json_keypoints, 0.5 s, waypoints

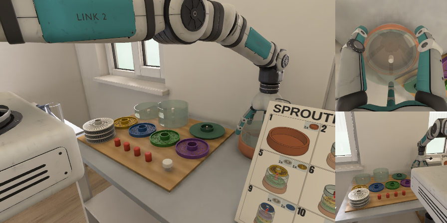R 787 -147 80, 0 0 -100, 0 100 0, 158, tips 0 -89 148, 85 -27 147, 52 72 147, -52 72 147, -86 -28 147. Base. Camera 81 -346 434, 67 64 -36, 67 -74 -6
{"arm": {"points": [787.1, -147.2, 200.2, 787.0, -236.3, 80.2, 786.7, -58.2, 80.2], "thumb": [0.0, -88.7, 147.5], "index": [84.5, -27.3, 147.2], "middle": [52.1, 71.5, 147.3], "ring": [-52.3, 72.1, 147.1], "little": [-85.6, -28.0, 147.4]}, "base": [0.0, 0.0, 0.000]}

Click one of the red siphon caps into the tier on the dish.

{"arm": {"points": [785.1, -144.6, 237.4, 785.0, -233.6, 117.4, 784.7, -55.5, 117.5], "thumb": [0.0, -90.7, 146.5], "index": [85.0, -27.2, 146.9], "middle": [53.0, 72.2, 146.7], "ring": [-52.7, 72.5, 146.7], "little": [-85.7, -28.0, 147.4]}}
